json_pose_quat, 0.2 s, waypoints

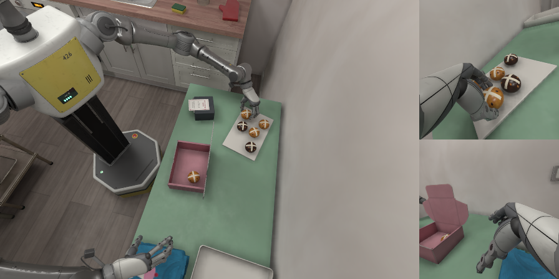R 697 -280 178, -6 70 -71, 87 39 31, 104, tips 9 -10 133, 25 112 135, 6 113 135, -11 113 131. L 720 487 58, 7 -24 -97, -96 24 -13, 53, tips 13 -15 134, 26 -85 136, 7 -84 136, -11 -44 67. Base. Camera 829 -201 976, -19 41 -89, 85 52 6
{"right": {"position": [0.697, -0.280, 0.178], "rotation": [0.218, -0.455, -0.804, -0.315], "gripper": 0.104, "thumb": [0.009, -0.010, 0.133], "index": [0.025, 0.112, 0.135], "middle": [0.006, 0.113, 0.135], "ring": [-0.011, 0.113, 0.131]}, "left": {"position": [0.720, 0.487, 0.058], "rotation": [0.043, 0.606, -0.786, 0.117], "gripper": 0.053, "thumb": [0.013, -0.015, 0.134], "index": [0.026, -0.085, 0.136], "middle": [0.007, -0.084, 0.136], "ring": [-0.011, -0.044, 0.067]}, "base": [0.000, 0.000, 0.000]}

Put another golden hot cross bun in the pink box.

{"right": {"position": [0.696, -0.280, 0.179], "middle": [0.007, 0.113, 0.135]}, "left": {"position": [0.711, 0.481, 0.097], "rotation": [0.044, 0.605, -0.786, 0.117], "gripper": 0.039, "thumb": [0.013, -0.021, 0.133], "index": [0.025, -0.084, 0.135], "middle": [0.007, -0.081, 0.135], "ring": [-0.011, -0.044, 0.065]}}
